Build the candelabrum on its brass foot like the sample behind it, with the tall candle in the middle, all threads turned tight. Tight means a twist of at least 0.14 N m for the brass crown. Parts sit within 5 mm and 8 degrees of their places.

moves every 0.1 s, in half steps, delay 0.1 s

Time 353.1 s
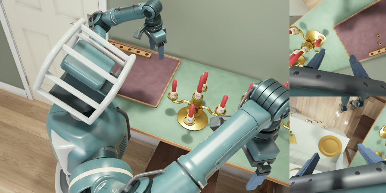C545 R562644339500600501480499598110e506625304 L523685498516598507457500590070e459669530

hold
hold
hold
hold
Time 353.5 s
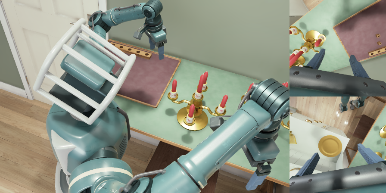C545 R562644339500600501480499598110e506625304 L523685498516598507457500590070e459669530

hold
hold
hold
hold
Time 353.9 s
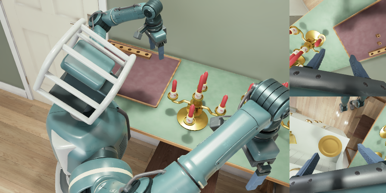C545 R562644339500600501480499598110e506625304 L523685498516598507457500590070e459669530

done
